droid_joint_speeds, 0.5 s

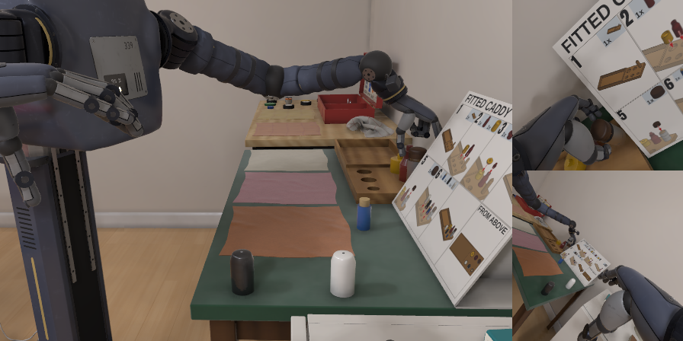R joints 87 114 -85 123 151 -50 -69, 359 -341 1032, 29 41 -87, 50 71 50, 96, tips 15 -12 123, 21 106 124, 4 106 125, -13 107 122, -28 104 102. L joints 44 58 -38 92 42 -74 44, 605 430 871, 0 0 -100, -93 -37 0, 53, tips 15 -13 124, 24 -81 125, 6 -80 125, -9 -40 66, -22 -39 59. Torso joints 637. Base. Camera 715 -664 1150, -42 86 -29, 90 43 -3

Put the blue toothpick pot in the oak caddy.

[0.00, 0.00, 0.00, 0.00, 0.00, 0.00, 0.00, 0.00, 0.000, 0.000, 0.000, 0.000, 0.000, 0.000, 0.000, 0.000, 0.000, 0.000, 0.000, 0.000, 0.000, 0.000, 0.000, 0.08, 0.01, 0.03, 0.02, 0.05, -0.10, -0.04, 0.45, 0.000, 0.000, 0.000, 0.000, 0.000, 0.000, 0.000, 0.000, 0.000, 0.000, 0.000, 0.000, 0.000, 0.000, 0.000, 0.000, 0.000, 0.000, 0.000]
